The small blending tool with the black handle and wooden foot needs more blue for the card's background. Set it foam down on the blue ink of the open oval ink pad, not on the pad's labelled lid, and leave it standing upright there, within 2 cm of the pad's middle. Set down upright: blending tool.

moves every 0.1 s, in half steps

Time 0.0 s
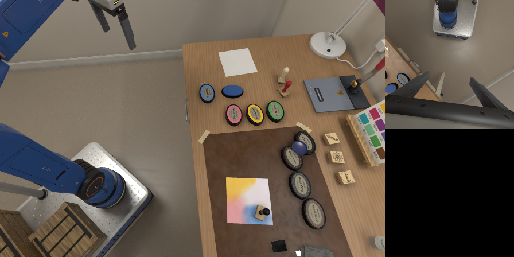C565 R428635404500600500423500564128

R498496499
R505498491
R514500479500500500495
R530502458
R547504442500500500496
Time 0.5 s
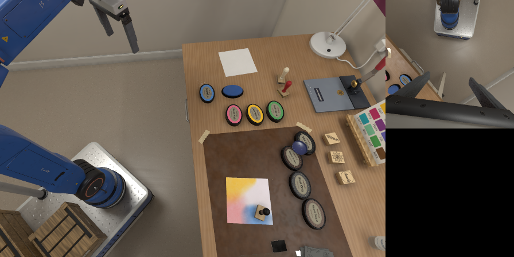C565 R432636398500600500423500564119

R560506425
R569508415501500498496
R572508410
R575508408499500498496
R575508408
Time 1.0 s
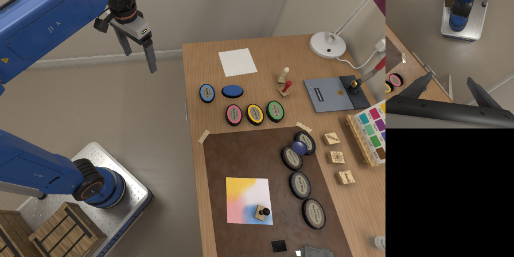C565 R451639377499600501423499564111

R575506408499500498496
R575508408
R575508408497500497496
R575508408
R575508408497500497496
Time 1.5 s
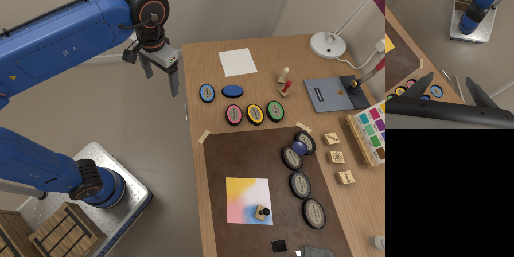C565 R470641354499600501423499564099

R575508408
R577508409499500498496
R577508409
R575508408498502499496
R575508408
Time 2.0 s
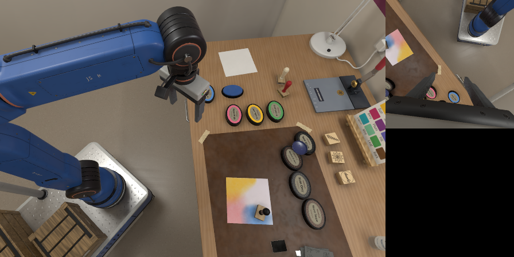C565 R490645332499600501423498564091

R575508408497500497495
R575508408
R575508408497500497496
R577510409498500499500
R577508409498500499496
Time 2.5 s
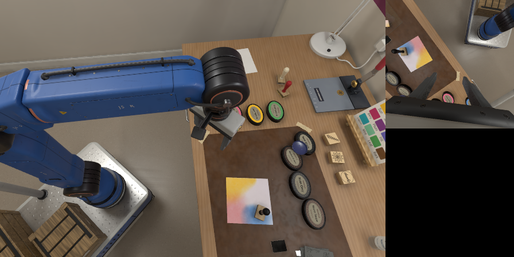C565 R510648309499600501423499564078

R577508409
R575508408
R575508408
R575508408
R577508409
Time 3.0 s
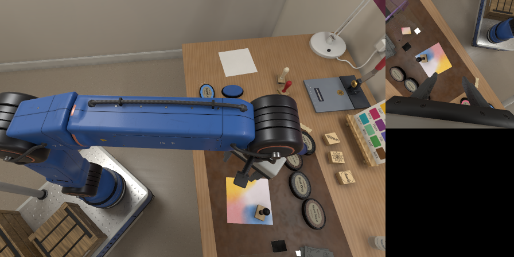C565 R529651286499600501423499564078

R574508410499500498497
R574512410499500498497
R572518412498500499497
R568530419498500499500
R556542430
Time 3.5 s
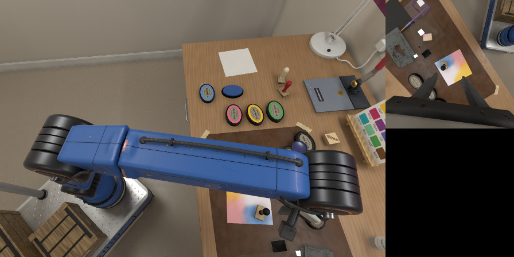C565 R548657264499600501423499564075

R541546449
R523546469
R510534486
R502520494
R501508498
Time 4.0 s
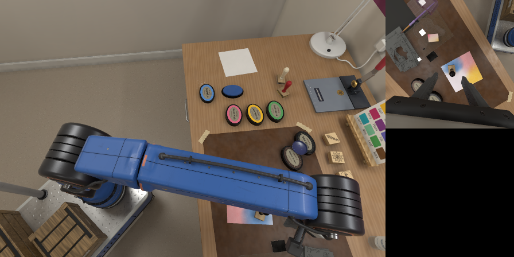C565 R553667258500600500423500564075

R498500499
hold
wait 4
R496494499
R496490501
hold
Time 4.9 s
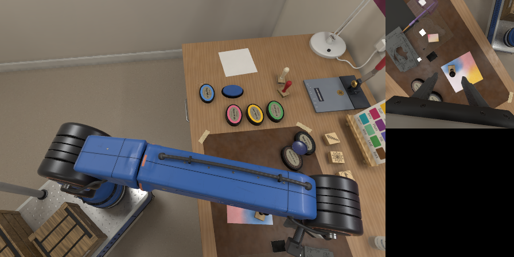C565 R553666258500600500423500564075

hold
hold
R493512502
R489530503
R488548505
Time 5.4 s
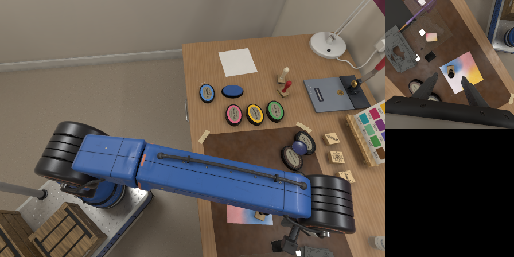C565 R552671259500600500423500564075

R488556505
R491552504
R493540502500500500485
R498522501
R498510499500500500460
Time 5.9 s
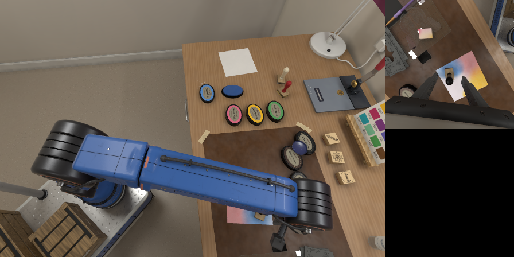C565 R551682260500600500423500564075

R498500499501500498460
R498498499501500498460
R498496499500500500460
R498496499500500500465
hold
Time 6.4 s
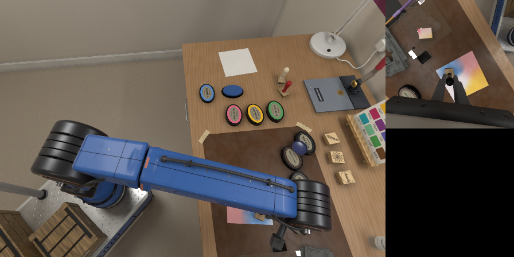C565 R551683260500600500423500564021

hold
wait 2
R498480499
R498460501
R495434511
R493422525
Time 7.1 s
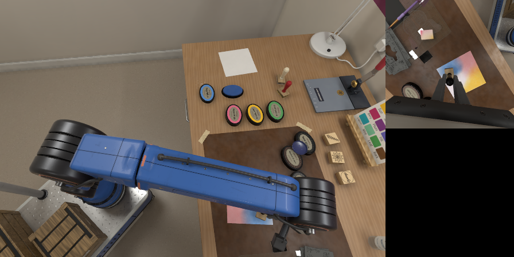C565 R551676261500600500423500564021

R492422554
R492438583
R488462605
R486484612
R486494614
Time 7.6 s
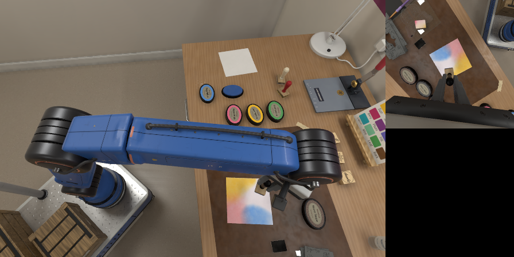C565 R548664281500600500423500564021

R487496615
R487496615
R487496615
R487494615
R487494615
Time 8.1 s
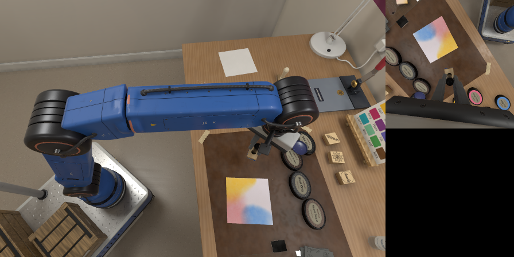C565 R546664310500600499423500564021

R487496615
R488496613
R488496613
R487494615
R487494615
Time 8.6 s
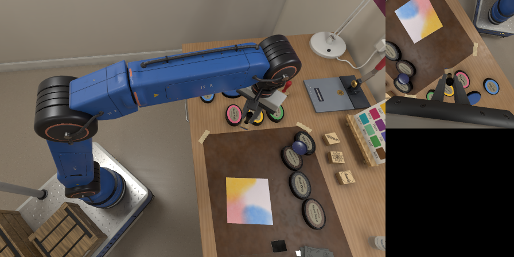C565 R543664336500600499423500564021

R487496615
R488496613
R488496613
R486500612
R487508610
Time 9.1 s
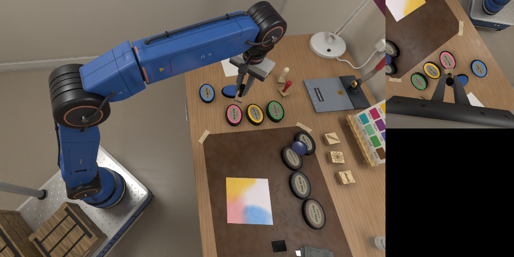C565 R540664366500600499423501564021

R488522596
R492532576
R493540550
R497540528
R497526510
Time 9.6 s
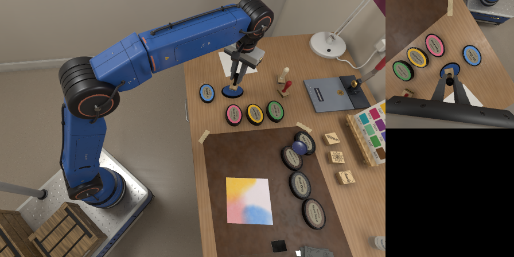C565 R538673386500600500423500564021

R498514501
hold
R498498499
hold
hold
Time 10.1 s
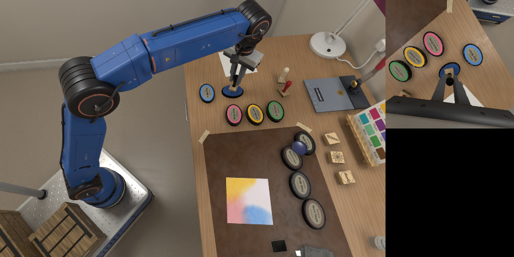C565 R538676386500600500423500564021

hold
hold
hold
R499494498
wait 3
R496498499
R496500499
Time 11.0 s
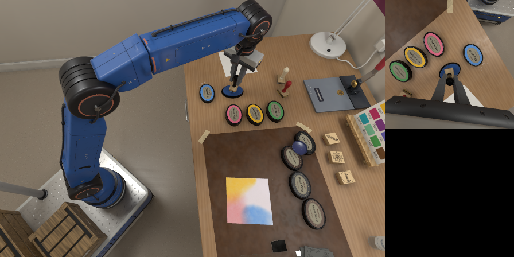C565 R538676386500600500423500564021

R498502499
R498504499
R498504499
R498504499
R498504499
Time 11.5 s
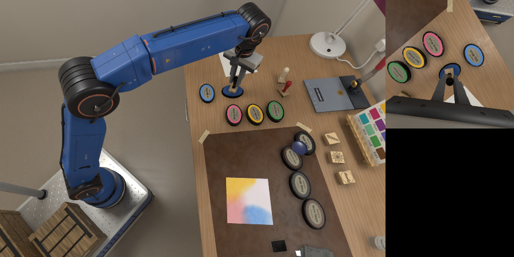C565 R538678386500600500423500564021

R498504499
R498502501
R498502501
R498496499
hold
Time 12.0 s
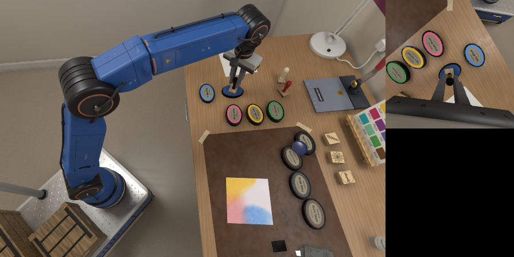C565 R538679386500600500423500564021

R498496499
hold
hold
hold
R498496499500500500529
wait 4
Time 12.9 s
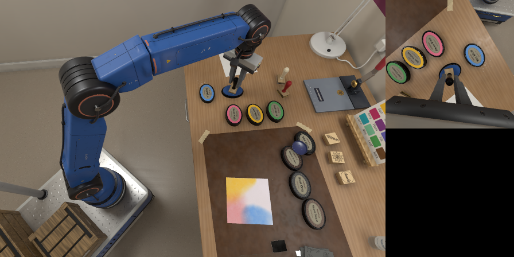C565 R538679386500600500423500564041

hold
R496494501500500500514
R496480501
R498460499500500500509
R498430499
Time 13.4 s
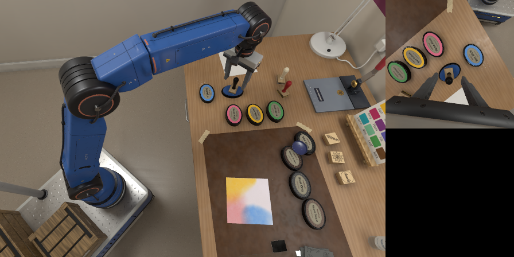C565 R538676386500600500423500564073

R498404499500500500503
R496396499
R496408499
R498436499
R498460501
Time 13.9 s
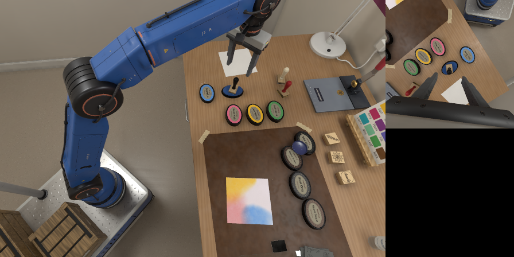C565 R538655386500600500423500564076

R498482499
hold
R498496499
hold
hold
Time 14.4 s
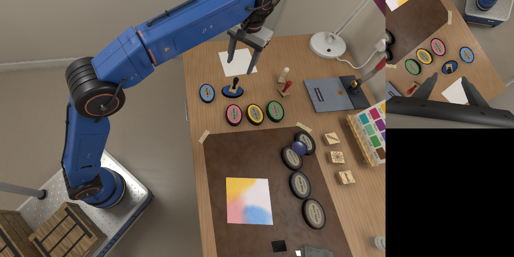C565 R538653386500600500423500564076

hold
hold
hold
hold
hold
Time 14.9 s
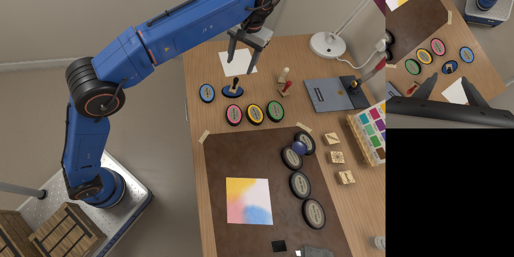C565 R538653386500600500423500564076

done
